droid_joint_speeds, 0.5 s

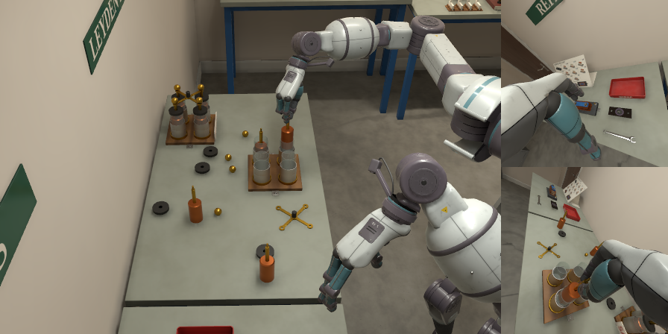R joints 120 129 -85 110 117 -61 -41, 329 -729 218, 6 1 -100, 96 28 6, 0, tips 21 43 153, 24 69 155, 9 56 78. L joints 112 16 -49 97 46 -113 55, 777 -31 402, 0 0 -100, -100 0 0, 119, tips 22 14 152, 30 -130 154, 6 -130 154. Torso joints 394. Base. Camera 1322 352 1243, -46 -60 -65, -79 62 -1

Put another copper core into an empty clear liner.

[0.06, 0.00, -0.26, 0.00, -0.06, 0.17, -0.10, 1.00, 0.000, -0.008, 0.004, -0.001, 0.008, 0.005, 0.000, 0.000, 0.000, 0.00, 0.00, 0.00, 0.00, 0.00, 0.00, 0.00, 0.00, 0.000, 0.000, 0.000, 0.000, 0.000, 0.000, 0.000, 0.000, 0.000, 0.000, 0.000, 0.000, 0.000]
